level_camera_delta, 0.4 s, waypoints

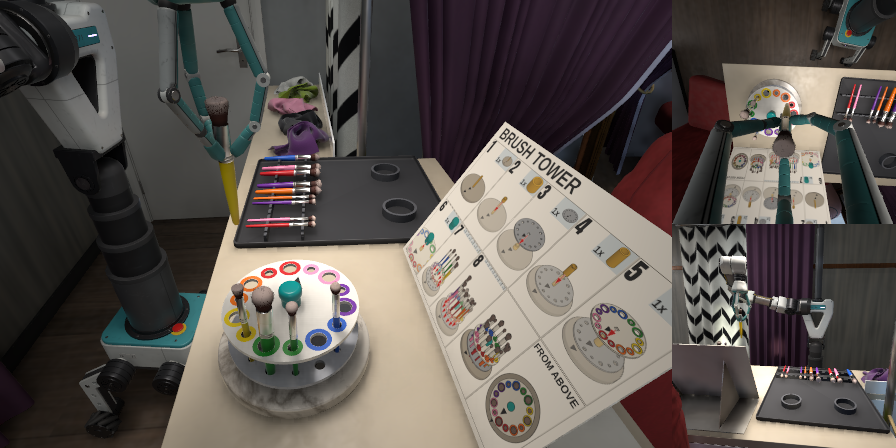R -128 161 399, 4 100 -2, 39 0 92, 12, tips 0 -11 198, 14 8 199, -9 6 199. Base. Camera 466, 0 56 83, 100 0 0

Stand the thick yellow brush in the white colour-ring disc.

R499499433497511498488t501513495i479489491m519490492 B500500500
